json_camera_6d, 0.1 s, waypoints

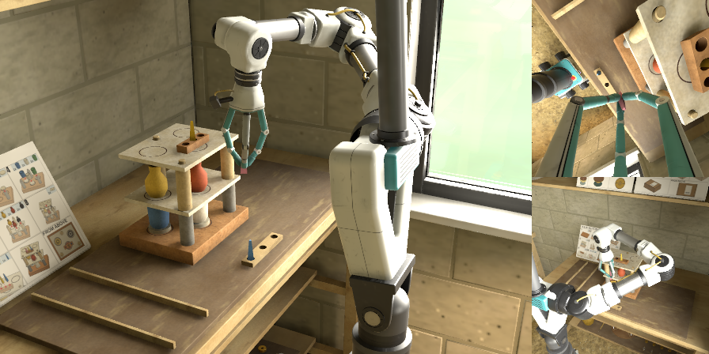R -50 -34 1631, -5 86 51, -3 -51 86, 3, tips 0 -6 199, 8 5 199, -6 4 199. Base. Camera 887, -2 -91 -41
{"arm": {"position": [-0.050, -0.034, 1.631], "rotation": [-0.998, -0.033, -0.049, -0.025, -0.508, 0.861], "gripper": 0.003, "thumb": [0.000, -0.006, 0.199], "index": [0.008, 0.005, 0.199], "middle": [-0.006, 0.004, 0.199]}, "base": [0.000, 0.000, 0.000]}

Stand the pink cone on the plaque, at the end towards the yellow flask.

{"arm": {"position": [-0.099, -0.082, 1.626], "rotation": [-0.998, -0.032, -0.049, -0.026, -0.510, 0.860], "gripper": 0.000, "thumb": [0.000, 0.000, 0.197], "index": [-0.001, 0.000, 0.195], "middle": [0.003, -0.002, 0.195]}, "base": [0.000, 0.000, 0.000]}
